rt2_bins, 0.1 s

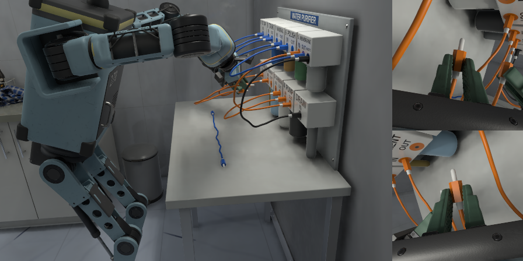R 567 95 191, 50 46 -73, -10 -81 -58, 15. L 555 182 145, 51 -63 -58, 12 -62 78, 15. Base. Camera 392 -1135 529, -2 92 -39, 100 -1 -7

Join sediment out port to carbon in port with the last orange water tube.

0 138 134 123 130 125 133 255 139 130 133 124 125 123 255 128 128 128
